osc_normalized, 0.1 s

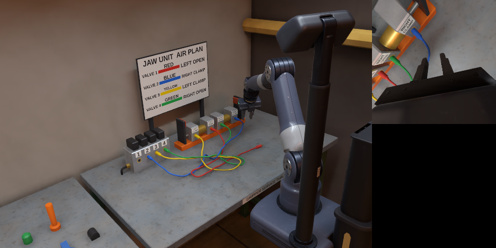R 593 -301 103, 30 -17 -94, -50 -87 0, 32. Base. Camera -505 933 868, 72 -54 -43, -63 -78 -7

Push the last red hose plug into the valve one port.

[-0.062, 0.023, -0.007, -0.007, 0.001, -0.115, 0.42, 0.000, 0.000, 0.000]
